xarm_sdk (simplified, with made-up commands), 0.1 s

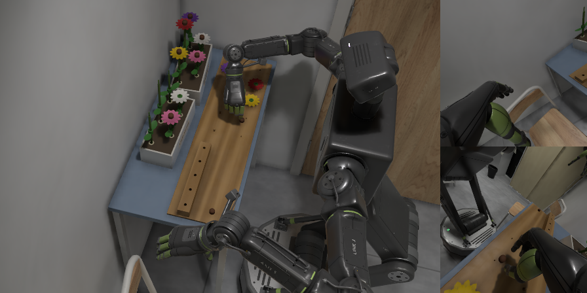R 386 -259 817, -11 -3 -99, -25 97 0, 17, tips 15 24 125, 15 69 125, 6 44 74, -10 40 66, -21 39 60. L 382 447 1071, 0 0 -100, -100 0 0, 96, tips 15 12 123, 21 -106 124, 4 -106 125, -13 -107 122, -28 -104 102. Base. Camera 221 992 2254, 11 -60 -80, -97 -25 5
right.set_servo_cartesian([386.1, -259.0, 816.8, 179.9, -6.7, -165.6])
right.set_gripper_position(153)
right.move_thumb(14.9, 23.9, 124.7)
right.move_index(15.3, 68.6, 125.4)
right.move_middle(6.1, 43.7, 74.0)
right.move_ring(-9.8, 40.2, 66.0)
right.move_little(-21.5, 38.8, 59.6)
left.set_servo_cartesian([381.5, 447.4, 1071.1, 179.9, -0.1, -90.0])
left.set_gripper_position(850)
left.move_thumb(15.0, 12.0, 123.1)
left.move_index(21.1, -105.6, 124.2)
left.move_middle(4.0, -106.2, 125.3)
left.move_ring(-12.5, -106.9, 121.5)
left.move_little(-28.1, -104.4, 102.2)
base.move(0.0, 0.0, 0.0)

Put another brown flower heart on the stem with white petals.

right.set_servo_cartesian([384.9, -259.1, 814.3, 180.0, -6.8, -165.0])
right.set_gripper_position(149)
right.move_thumb(15.5, 24.3, 124.0)
right.move_index(15.1, 69.0, 125.4)
right.move_middle(6.2, 43.6, 74.0)
right.move_ring(-9.9, 40.2, 66.1)
right.move_little(-21.3, 38.9, 59.6)
base.move(-0.1, 0.0, 0.0)
